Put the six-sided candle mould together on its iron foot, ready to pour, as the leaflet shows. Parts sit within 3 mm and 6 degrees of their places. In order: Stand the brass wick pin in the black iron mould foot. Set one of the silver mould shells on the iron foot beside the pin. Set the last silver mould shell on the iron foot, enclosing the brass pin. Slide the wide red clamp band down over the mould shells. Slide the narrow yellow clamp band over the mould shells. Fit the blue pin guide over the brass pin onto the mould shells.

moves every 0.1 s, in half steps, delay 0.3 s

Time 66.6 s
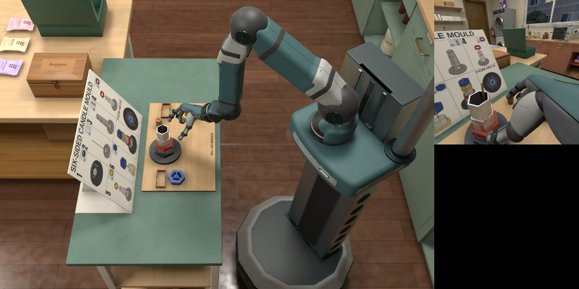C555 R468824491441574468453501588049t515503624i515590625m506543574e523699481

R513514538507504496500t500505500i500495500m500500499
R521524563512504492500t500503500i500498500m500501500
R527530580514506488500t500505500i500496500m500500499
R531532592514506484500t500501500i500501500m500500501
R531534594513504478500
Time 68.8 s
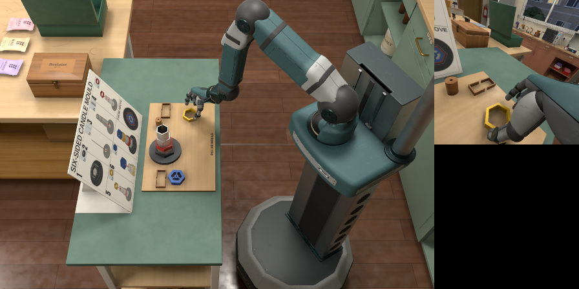C555 R480845527464592482457500590042t515508624i515586625m506543573e527712503

R500508500t500499500i500501500
hold
Rt500504500i500495500
Ri500495500
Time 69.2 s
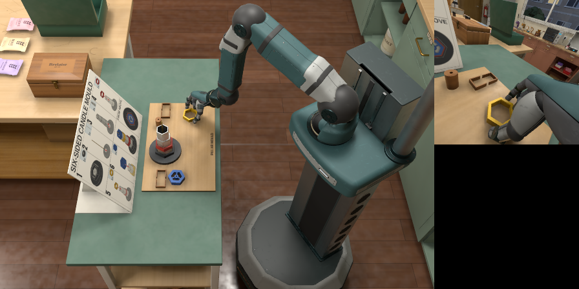C555 R480849527464592482457500590041t515509624i515585625m506543574e525715504

Ri500495500
Rt500504500i500495500
Ri500495500
Rt500503500i500499500
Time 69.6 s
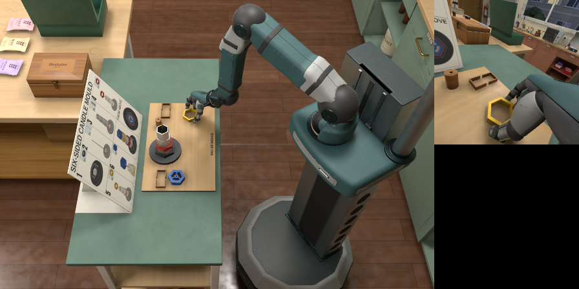C555 R480849527464592482457500590035t515512624i515580625m506543574e525715504

Ri500497500m500500499
Rm500500497
Rt501504500i501495500
R500500500497504504500m500500497
R502500499497508508500m500500497
R504502500494514514500t500505499
R504504500492518520500m500500498
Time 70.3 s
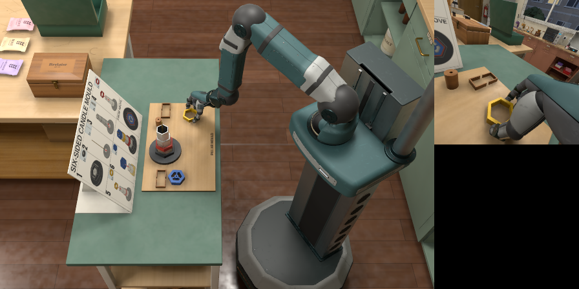C555 R480849527463591482458500591033t515513625i515578626m506543571e525715504

R504504500492520524500
R506504499491520527500
R506504499493520526500
R504504500494516523500
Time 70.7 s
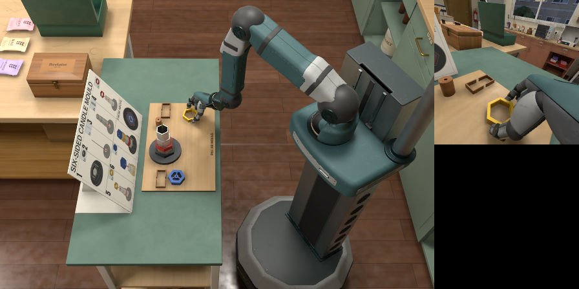C555 R480849527449585483469500595032t515514624i516578626m506543569e525719505

R502504499496512518500
R502502499497508513500
hold
hold
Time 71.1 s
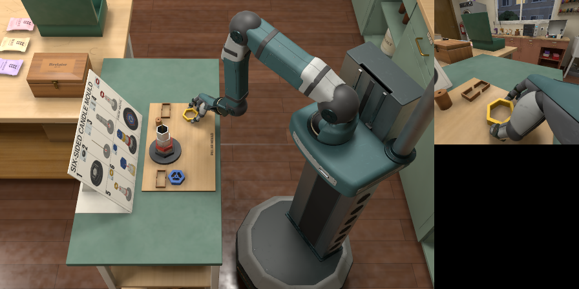C555 R480849527435574486480500598032t515514624i516578626m506543569e523724506

hold
R498498501502496495500t501507500i500491499m500500499
R497492499504494489500t501509500i500490499m500500497
R496462496503492487500t500510499i500489498
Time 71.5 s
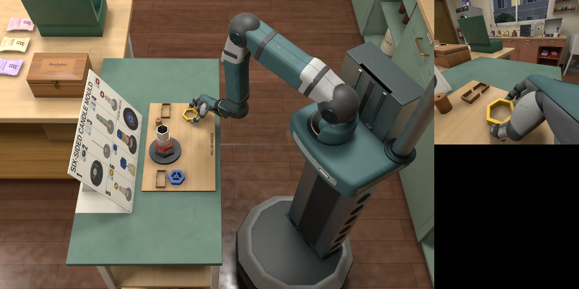C555 R480849527433573487481500598032t515514624i516578626m506543569e523725506

R493428486503492492500m500500497
R483408466500490496500m500501498
R473406446499486498500
R467408434500484500500
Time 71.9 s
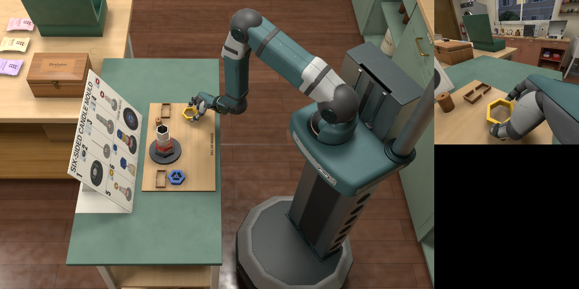C555 R480842526438577485476500597032t515514624i515577625m506544565e525716504

R466410432500484500500m500501498
R466408432500484500500
R465408430500482500500
R466410428500482500500
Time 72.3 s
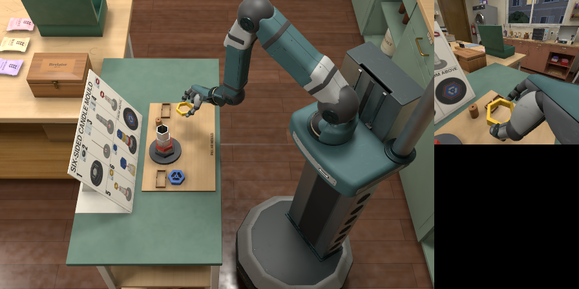C555 R474823514441578479466500594032t515514624i514577625m506545564e530697492

R462416425500482500500
R457438419498480501500
R452468417498480501500
R457510432500484500500
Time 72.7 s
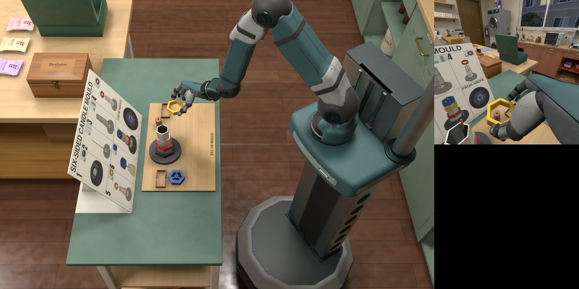C555 R467805500444578472455500589033t515514624i514577625m506545562e538683479

R470542453500488500500
R485552474
R495546489
R501528497
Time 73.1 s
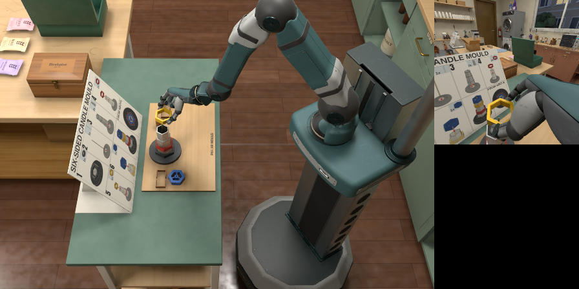C555 R459805487448578465445500583033t515514624i514577625m506545562e535684473

hold
hold
hold
R500508500498500496500
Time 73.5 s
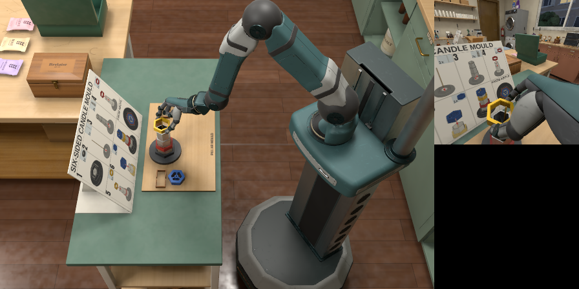C555 R458811485448578465444500583033t515514624i514577625m506545562e530689474

R498518501497500495500
R498522501
R500524500
R500528500
R500532500
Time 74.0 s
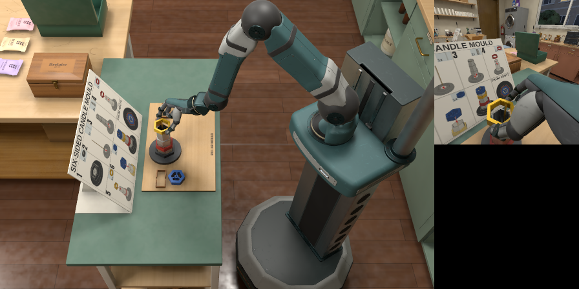C555 R458813485449578464444502583033t515514624i514577625m506545562e529690475

R501534502
R501534502
R500528500500500500500
R500520500
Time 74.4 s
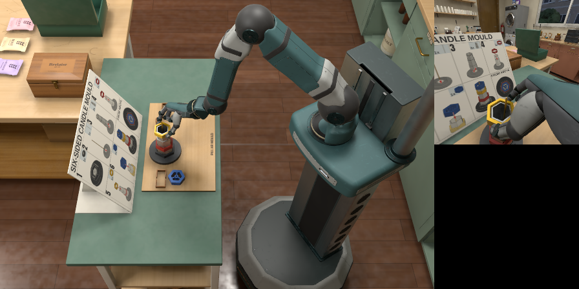C555 R458819485450579464444502583032t515514624i514577625m506545562e525695476

R500512500
R501504502
hold
hold
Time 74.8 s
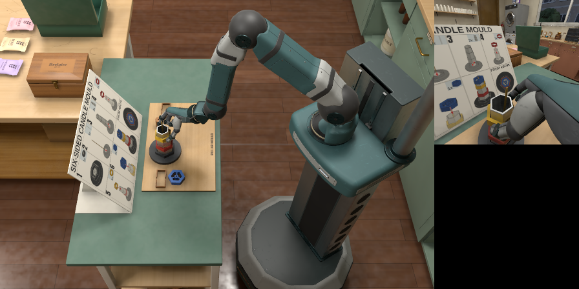C555 R458825485450579464444502583033t515514624i515577625m506545562e522699477

Rt500508499i501493499
Rt500503500i500498500
Rt500499500i500501500
Rt500497500i500503500
Rt500495500i500505500
hold
Rt500499500i500504500m500499503
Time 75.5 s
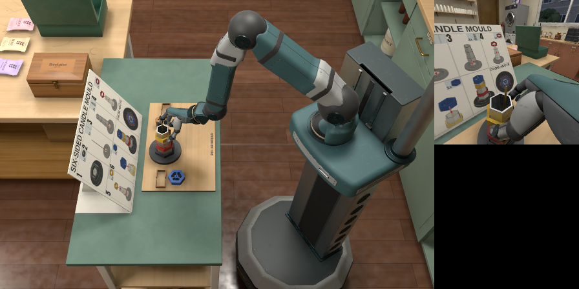C555 R458825486450579464444502583035t515511624i515578625m506545562e522699477

Rm500498507
R503496501t500497500i500506500m500498508
R510484506500502500500i500505500m500499507
R520468513500504500500m500500505
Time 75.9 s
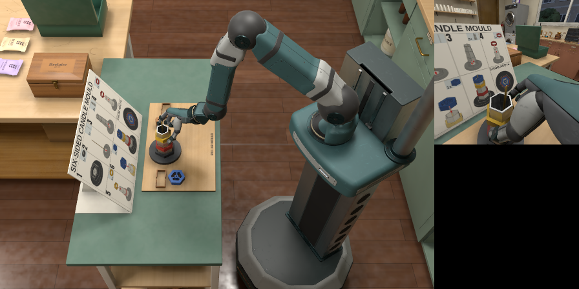C555 R458825486450579464444502583040t515509624i515583625m506544565e522699477

R530450521500506500500t500499500
R535442525500508500500m500501502
R530448523500506500500
R521464516500504500500
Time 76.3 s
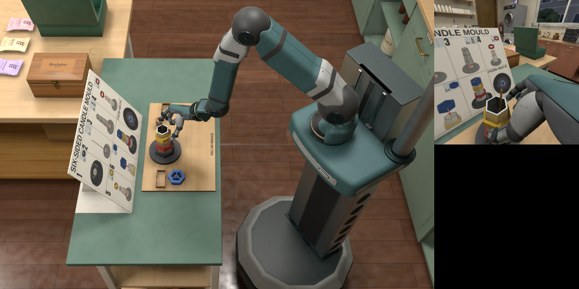C555 R462819488449579465446502584045t515506624i515588625m506543573e526693477

R511482508
hold
hold
R500500500500500500500
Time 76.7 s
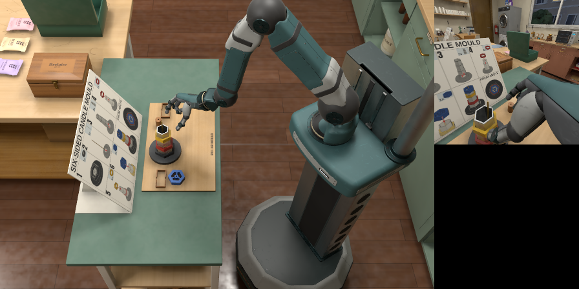C555 R467811491447579467450502586045t515505624i515588625m506544574e534686477

R502502499t500501500i500499500
R512508487501496497500
R523518475503492496500
R537528457506488495500
R546540444508482494500
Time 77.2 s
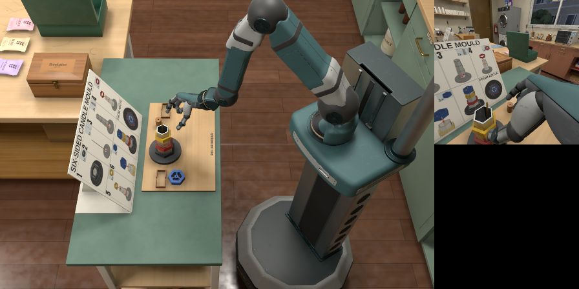C555 R468812491448579467449502586045t515506624i515587625m506544574e533686477

R546548430507478492500
R536554424509474491500
R513560419511470490500
R494562420511468490500
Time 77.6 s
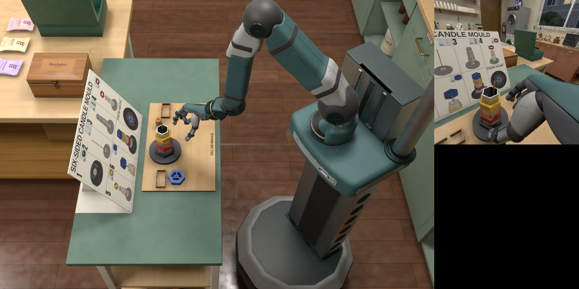C555 R476819480456583466439500579044t515506624i515587625m506544574e529690474

R474558426509470491500
R463550436509472491500
R466536450506480495500
R477524467504486496500
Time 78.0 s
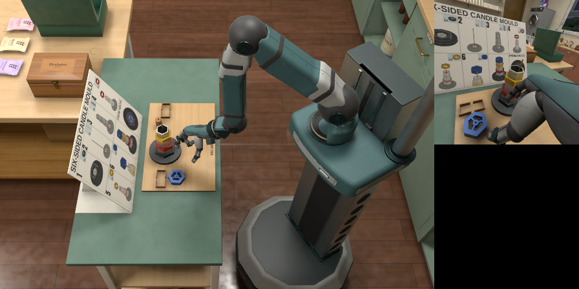C555 R477832465469588464424500565044t515506624i515587625m506544574e520699467

R487512484
R495502494
hold
hold
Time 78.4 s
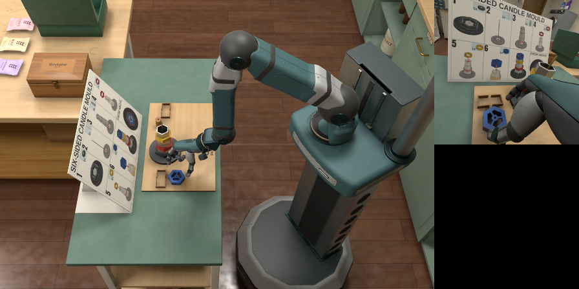C555 R471838457476590464417500556044t515506624i515587625m506544574e516704462

R498518496
R496536491498498501500t500501500i500498500
R496542491t500505500i500495500m500500499
R496536496t500501500i500499500m500499500
R500530500t500505500i500495500m500500499
